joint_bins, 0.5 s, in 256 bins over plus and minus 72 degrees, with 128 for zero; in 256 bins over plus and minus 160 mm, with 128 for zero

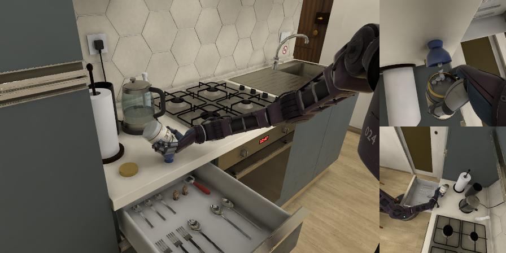R joints 7 48 -17 64 -13 40 -70, 540 -387 986, 95 -6 32, 23 83 -51, 63, tips 15 3 104, 18 77 105, 3 79 105, -11 77 102, -23 70 92. Torso joints 808. Camera 380 349 1422, 7 -88 -47, -100 -8 0

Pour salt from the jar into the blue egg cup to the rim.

128 126 130 126 129 131 126 151 128 128 128 128 128 128 128 128 128 128 128 128 128 128 128 128
